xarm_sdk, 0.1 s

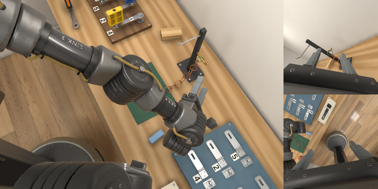R 455 45 1224, 0 0 -100, 0 -100 0, 110. L 566 455 974, 15 99 -3, 40 -9 -91, 58. Camera 476 60 1740, -11 37 -92, 96 29 0
right.set_servo_cartesian([454.9, 45.2, 1224.1, 180.0, 0.0, 0.0])
right.set_gripper_position(850)
left.set_servo_cartesian([566.4, 455.0, 973.6, -92.0, -23.9, -8.0])
left.set_gripper_position(450)

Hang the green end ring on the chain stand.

finish()
